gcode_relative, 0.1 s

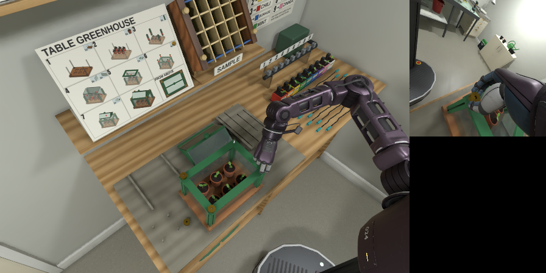R 417 -186 179, 0 0 -100, 0 100 0, 17, tips 12 23 104, 20 52 105, 5 54 105, -9 36 47, -18 35 43. Base. Camera 470 301 926, 20 -57 -80, -94 -35 2

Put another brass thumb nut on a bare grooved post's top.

G91 G1 X0.0 Y0.0 Z0.0 A0.0 B0.0 C0.0 S1.6
